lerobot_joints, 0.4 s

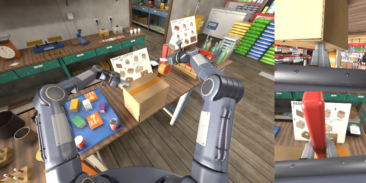R joints 0 49 -13 46 52 48 -82, 782 -185 1198, 70 58 -43, 67 -74 9, 22. L joints 15 58 28 56 16 64 87, 654 68 1068, 10 -85 -52, 99 11 1, 0. Torso joints 577. Base. Head 0 45. Camera 55 -1 1594, 71 0 -71, 0 -100 0
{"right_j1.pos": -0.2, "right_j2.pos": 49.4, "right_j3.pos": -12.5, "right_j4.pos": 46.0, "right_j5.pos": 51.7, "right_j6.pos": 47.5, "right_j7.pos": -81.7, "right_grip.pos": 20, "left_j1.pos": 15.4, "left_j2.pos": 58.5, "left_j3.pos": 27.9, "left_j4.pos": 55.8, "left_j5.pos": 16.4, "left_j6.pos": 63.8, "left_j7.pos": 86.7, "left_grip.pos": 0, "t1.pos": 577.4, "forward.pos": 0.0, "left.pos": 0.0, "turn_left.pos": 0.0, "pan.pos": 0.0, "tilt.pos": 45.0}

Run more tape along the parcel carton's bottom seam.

{"right_j1.pos": -1.3, "right_j2.pos": 48.6, "right_j3.pos": -13.3, "right_j4.pos": 44.4, "right_j5.pos": 50.6, "right_j6.pos": 49.4, "right_j7.pos": -78.1, "right_grip.pos": 0, "left_j1.pos": 15.2, "left_j2.pos": 59.1, "left_j3.pos": 27.2, "left_j4.pos": 55.8, "left_j5.pos": 15.7, "left_j6.pos": 63.6, "left_j7.pos": 86.8, "left_grip.pos": 0, "t1.pos": 576.9, "forward.pos": 0.0, "left.pos": 0.1, "turn_left.pos": 0.0, "pan.pos": 0.0, "tilt.pos": 45.0}
